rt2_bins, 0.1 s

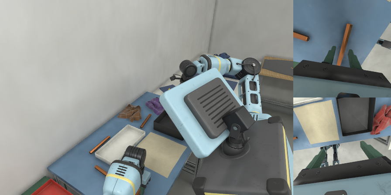R 407 -320 257, 0 0 -100, 0 -100 0, 110. L 451 110 36, -1 1 -100, -100 -1 1, 40. Base. Camera 150 559 821, 42 -76 -50, -88 -48 -1

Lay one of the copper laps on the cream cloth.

0 128 128 128 128 128 128 0 128 128 123 128 128 128 162 128 128 128
